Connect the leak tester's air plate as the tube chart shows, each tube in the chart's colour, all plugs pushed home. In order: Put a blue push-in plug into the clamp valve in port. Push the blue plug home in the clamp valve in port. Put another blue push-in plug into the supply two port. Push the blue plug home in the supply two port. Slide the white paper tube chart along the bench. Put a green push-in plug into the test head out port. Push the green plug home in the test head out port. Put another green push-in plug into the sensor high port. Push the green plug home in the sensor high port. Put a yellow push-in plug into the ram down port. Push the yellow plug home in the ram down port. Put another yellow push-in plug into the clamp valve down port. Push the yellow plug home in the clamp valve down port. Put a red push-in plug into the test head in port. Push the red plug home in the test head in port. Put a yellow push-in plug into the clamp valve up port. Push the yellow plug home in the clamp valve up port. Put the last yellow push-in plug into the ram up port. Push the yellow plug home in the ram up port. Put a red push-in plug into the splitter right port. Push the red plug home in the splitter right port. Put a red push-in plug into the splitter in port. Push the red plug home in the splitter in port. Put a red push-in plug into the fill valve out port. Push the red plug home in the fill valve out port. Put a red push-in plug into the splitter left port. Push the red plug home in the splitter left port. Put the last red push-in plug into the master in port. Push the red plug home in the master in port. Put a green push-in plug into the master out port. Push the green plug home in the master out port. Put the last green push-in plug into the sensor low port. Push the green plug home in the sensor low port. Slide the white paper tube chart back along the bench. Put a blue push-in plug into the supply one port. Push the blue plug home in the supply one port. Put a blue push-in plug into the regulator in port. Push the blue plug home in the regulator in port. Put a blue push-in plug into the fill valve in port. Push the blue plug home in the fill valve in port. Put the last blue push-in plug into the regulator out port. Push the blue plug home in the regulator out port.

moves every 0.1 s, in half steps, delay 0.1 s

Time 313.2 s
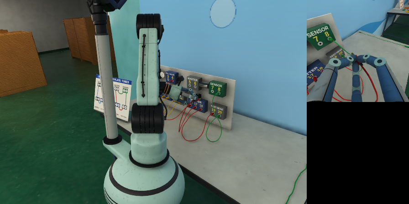C524 R550614507592538491470553421005t500489647i508501642m488500644e496514472

R443488587495478508500
R448494590498480511500
R455496595501482510500
R466498595502484511500
R477502600504486512500
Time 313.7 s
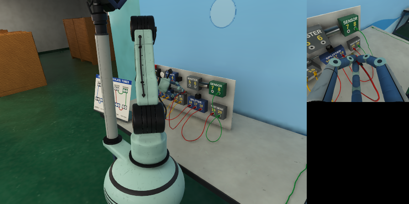C524 R533611533589545506482547414005t500489647i508501642m488500644e489516474

R495506602507492512500
R512512601508496510500
R533518596508502510500
R547522581509506508500
R549522561508506505500
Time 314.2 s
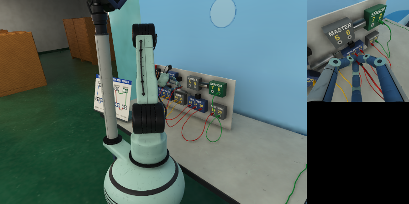C524 R532613557584553513483549415005t500489647i508501642m488500644e490525485

R542520542507506504500
R528514526
R516506513503502499500
hold
R502502501
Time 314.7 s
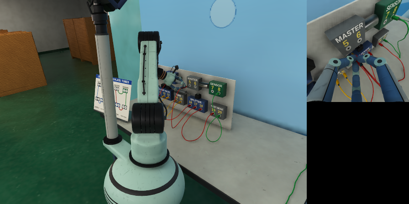C524 R542618570582556511475552418005t500489647i508501642m488500644e494532492

hold
hold
hold
hold
hold
